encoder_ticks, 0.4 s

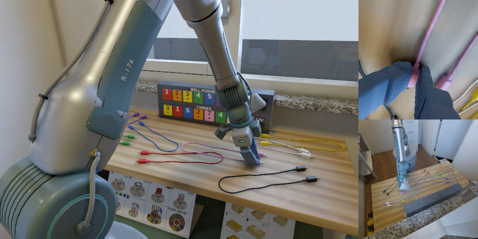R joints -1 32 114 -38 19 105, 604 -34 16, 32 -19 -93, 89 38 23, 10. Torso joints 67. Base. Camera -60 -317 460, 68 61 -40, 66 -75 -3
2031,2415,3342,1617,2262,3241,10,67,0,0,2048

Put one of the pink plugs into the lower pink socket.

2030,2384,3338,1669,2291,3186,0,67,0,0,2048
